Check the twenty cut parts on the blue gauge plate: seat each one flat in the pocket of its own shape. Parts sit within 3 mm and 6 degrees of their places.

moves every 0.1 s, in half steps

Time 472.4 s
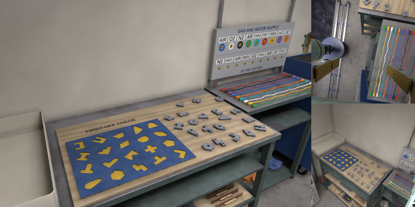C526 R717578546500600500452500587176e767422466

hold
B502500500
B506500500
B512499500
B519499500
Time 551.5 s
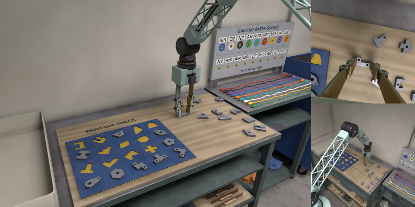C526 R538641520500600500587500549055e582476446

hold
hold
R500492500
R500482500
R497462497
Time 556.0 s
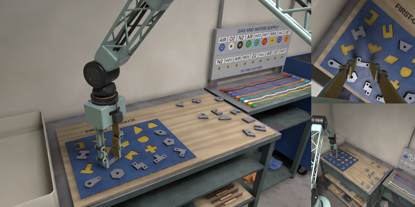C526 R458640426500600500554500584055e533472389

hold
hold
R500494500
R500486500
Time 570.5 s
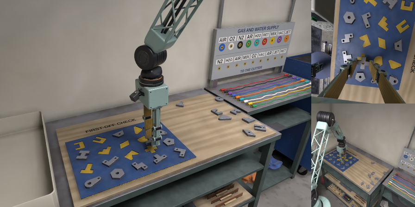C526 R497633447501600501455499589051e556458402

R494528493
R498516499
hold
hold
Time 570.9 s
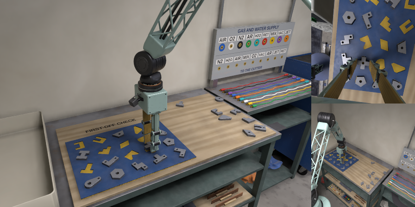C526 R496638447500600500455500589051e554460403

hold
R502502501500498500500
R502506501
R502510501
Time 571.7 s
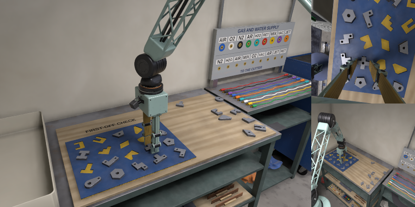C526 R496640447500600500454500589051e553461404

hold
hold
R500502500500500500510
R500502500500500500508
hold
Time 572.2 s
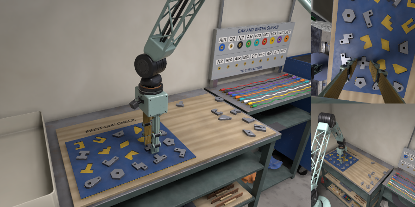C526 R496640447500600500454500589056e553461404

R500500500
R500494500
R500488500
R504474501500502500500
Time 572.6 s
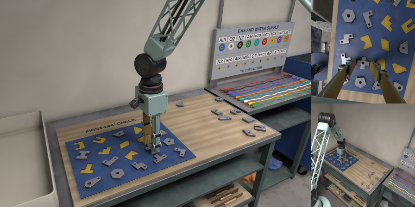C526 R496639447500600500454500589059e553461404

R507460505500504500500
R522456516500510500487
R541472534500520500500
R565488556500530500500
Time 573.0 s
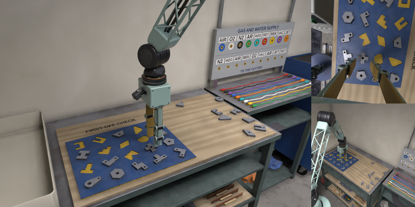C526 R500632450500600500461499592057e559456403

R584496573500540500500
R599498583500548500500
R606502588499550497500
R608502589501550498500
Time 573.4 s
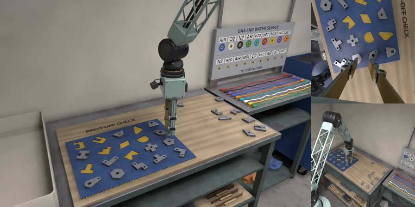C526 R519631467499600499492500600046e570455414

R605502590501550498500
R608500589501552496500
R607500591501550496500
R605500590501550496500
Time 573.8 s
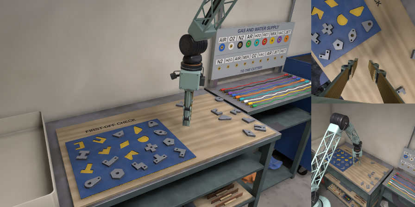C526 R540631486499600499528501596046e584455426

R605500590503550497500
R605502590503552497500
R608500589503552497500
R605500590501550496500
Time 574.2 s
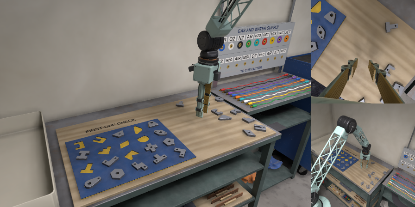C526 R561631505499600499561502579046e597458437

R604500587501548496500
R592502579503544497500
R578504565503536497500
R554510545503526497500
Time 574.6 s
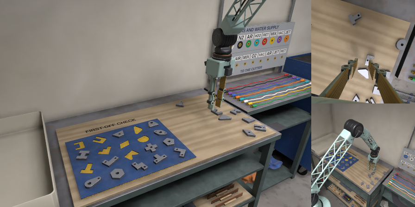C526 R580631522499600499582502557046e608462446

R530520528503514497500
R511524510503506497500
R501518503
R498510499
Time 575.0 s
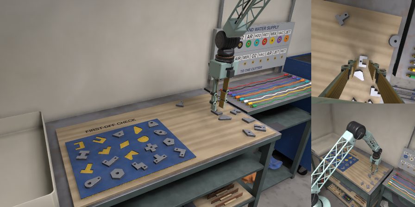C526 R584636526499600499586501551046e610465449

R498504499
hold
hold
hold
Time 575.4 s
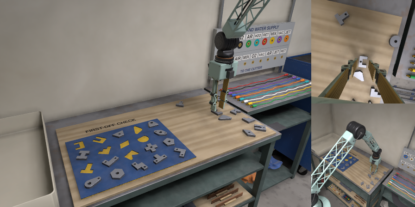C526 R583636526500600500586500551046e609465449

R500508500
R497518501
R497522501
R497520501
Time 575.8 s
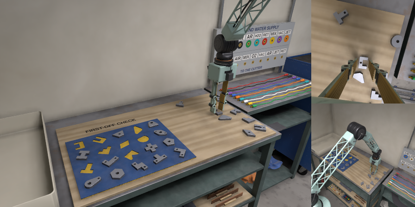C526 R583639526500600500586500551046e609467451

R500512500
R500508500500500500481
hold
hold
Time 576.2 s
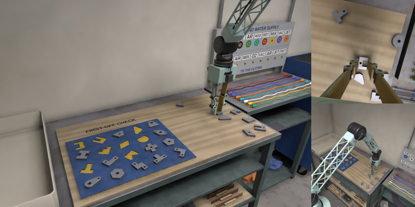C526 R583641526500600500586500551035e608468452

hold
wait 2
R500498500
R500492500
R500482500
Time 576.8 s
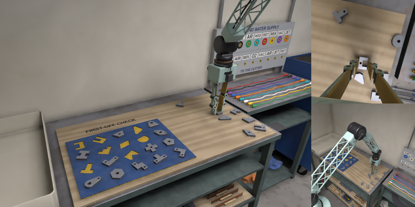C526 R583640526500600500586500551035e608468451

R494462498500496500500
R485448494500492500500
R463452484500480500500
R437468475500466500500
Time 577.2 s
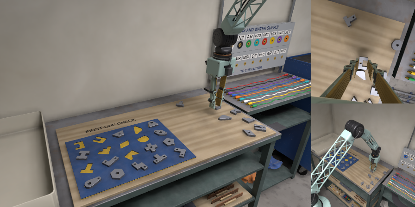C526 R578631523500600500580500559035e608463446

R405486463499450497500
R383494453498440499500
R372500449500434500500
R368500447499430502500
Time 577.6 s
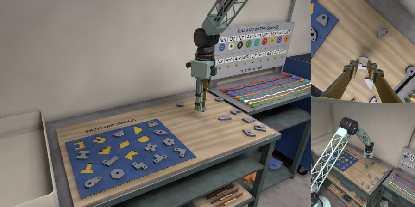C526 R555630513502600501548499588035e595462440

R368500447499430504500
R368500447499430504500
R368500447499430504500
R368500447499432504500
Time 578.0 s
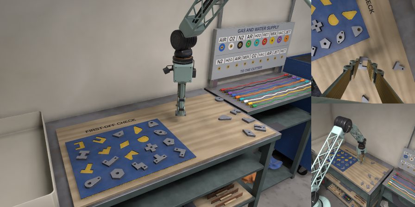C526 R528630501501600501499499600035e579464432

R368500447499432504500
R369498445499430504500
R368500447499430504500
R366502446499430504500
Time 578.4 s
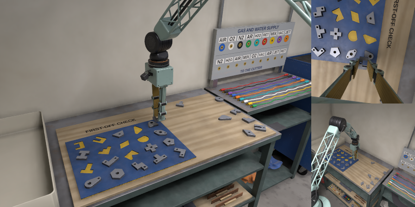C526 R505630491501600500457500590035e564468425

R367500449499430504500
R368498447499430504500
R368500447499432504500
R366502446500432504500
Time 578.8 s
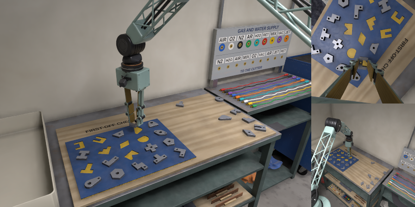C526 R475630477502600500416502554035e549475417

R366502448500430504500
R367500449500430504500
R367500449499430504500
R369500450500432504500
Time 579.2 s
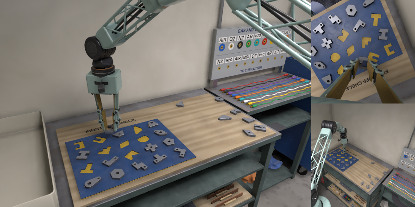C526 R448630465502600500400502506035e534486410

R369502450500432504500
R376504450500434504500
R394512459499444504500
R417522470499458504500
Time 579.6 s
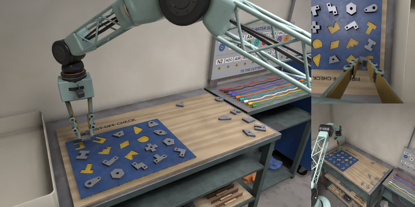C526 R425631454502600500407502463035e521501403

R449532483500474506500
R473534492500486506500
R492526499
R499514504
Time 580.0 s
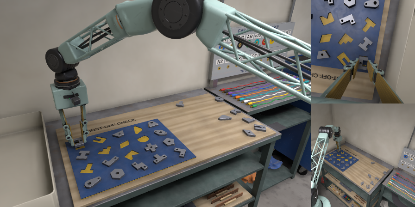C526 R419637453500600500411500454035e516508401

hold
hold
hold
R500502500
R500508500
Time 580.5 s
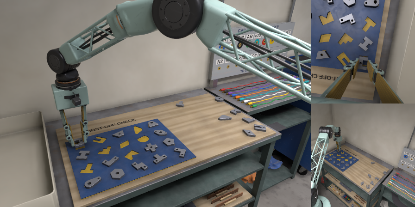C526 R419638453500600500411500455035e516508402

R500510500
R500510500
R500508500
R500506500
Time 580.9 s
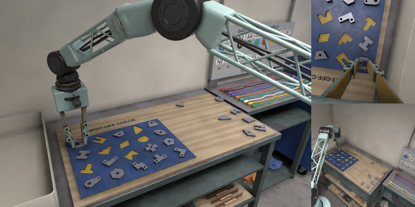C526 R419640453500600500411500455035e516509402

R500504500
hold
hold
R502500501500500500510
R502500501500500500508
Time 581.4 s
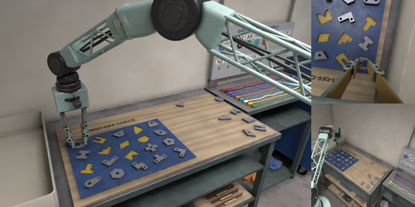C526 R420640453500600500411500455035e516510402

hold
hold
R498496499
R498488499
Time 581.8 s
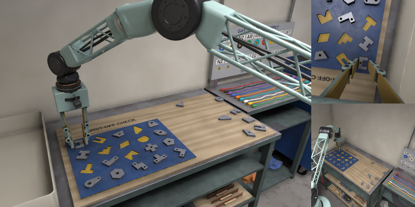C526 R419640453500600500411500455043e516509402

R502474501
R510460502500502500500
R527458508500508500500
R551470517500518500503
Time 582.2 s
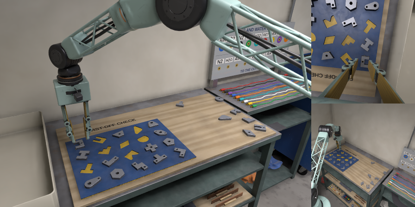C526 R423632454499600500409499458043e519504402

R582486526498528499503
R611496534498536499503
R629496539499540497500
R635498539499544497500
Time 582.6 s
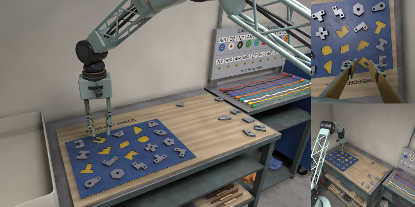C526 R445632462499600500401499483047e530489406

R637498540499544497500
R638498542499544497500
R638498542500544496500
R638500542498546495500
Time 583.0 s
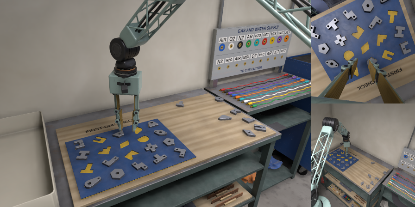C526 R473632471498600501401498515047e545475412

R636500542498546495500
R638500542500544496500
R636498542500544496500
R636498542500544496500
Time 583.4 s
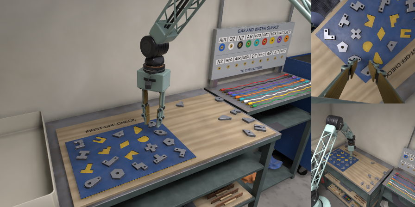C526 R501631480498600500411498546047e561466419

R635500543500544496500
R635500543500544496500
R637500544500544496500
R635500543498544495500
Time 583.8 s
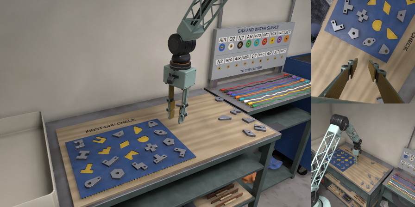C526 R529632490498600500430498571047e576460426

R636500542498544495500
R638500542500544496500
R638502542500544496500
R636500542500544496500
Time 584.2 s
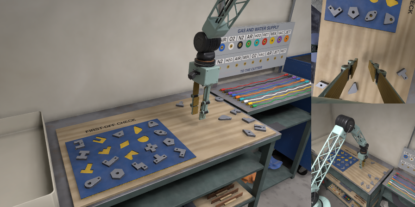C526 R556632499498600500456499590047e592456433

R635498543500544496500
R633500543501544496500
R620502540501540496500
R599504532500532496500
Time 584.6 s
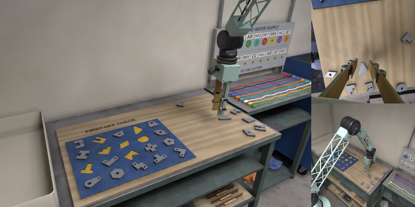C526 R582631508498600500484500599047e608455438

R570510524500522496500
R539520515500512494500
R515524506502506494500
R503520503501502496500
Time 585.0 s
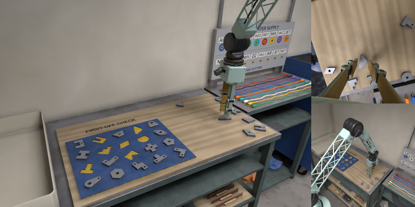C526 R589635511499600500493500600047e613457442

hold
R499504502
hold
hold
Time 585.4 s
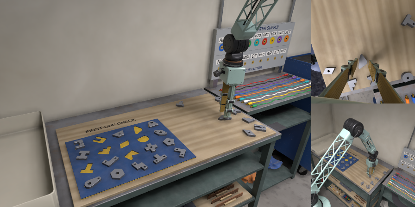C526 R589636511500600500492500600047e612458443

hold
R500508500
R500518500
R500524500
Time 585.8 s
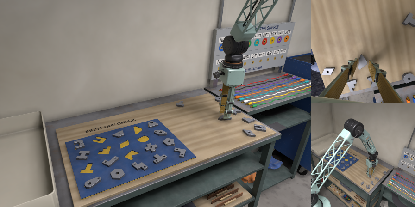C526 R589638511500600500492500600047e612459444

R500520500
R500514500
R500506500500500500480
R500502500
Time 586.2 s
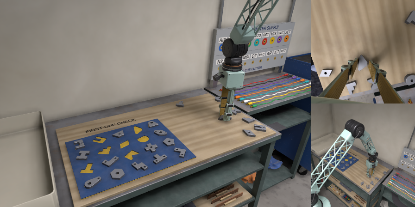C526 R589641511500600500492500600046e611461446

hold
hold
hold
hold
R500498500
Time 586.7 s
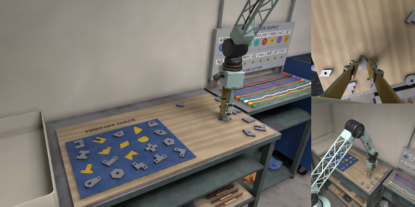C526 R589641511500600500492500600034e611461446

R500492500
R498482499
R494462498500502500500
R486448497500506500500
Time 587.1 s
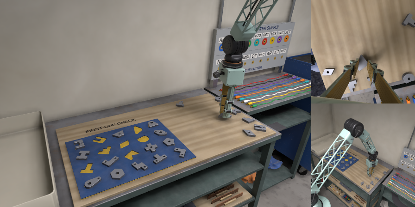C526 R589636511500600500493500600034e612458443

R462452492500514500500
R436468487500524500500
R407486481501534498500
R386494475500542500500
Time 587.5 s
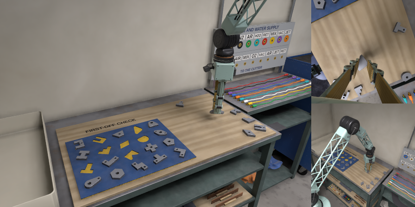C526 R574630507501600501513499599034e606455437

R374500473500546500500
R372500472499548502500
R369500473500548504500
R370500471500548504500
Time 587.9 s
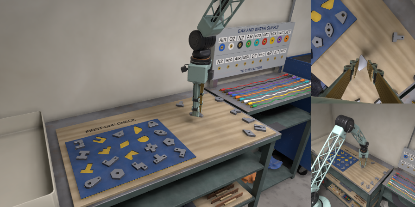C526 R548630500502600501546499589034e590458433

R368500471500548504500
R370500471499548504500
R369498473500548504500
R369498473500548504500
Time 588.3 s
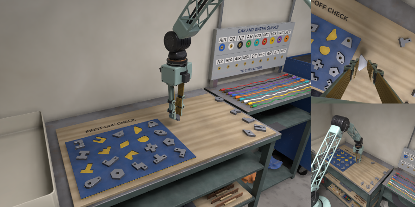C526 R522630494502600500573498568034e575462428

R370500471500548504500
R369502473500548504500
R374502473500548504500
R377502474500546504500
